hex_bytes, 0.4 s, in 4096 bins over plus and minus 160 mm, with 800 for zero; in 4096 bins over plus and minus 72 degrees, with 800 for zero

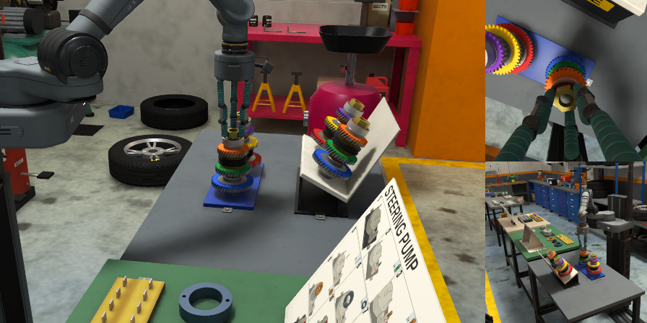R -14 431 1277, 0 100 0, 87 0 -50, 35. Base. Camera 583, 1 38 93, 100 -2 0

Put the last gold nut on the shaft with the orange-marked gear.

7F98017D48008029D09E5800800800
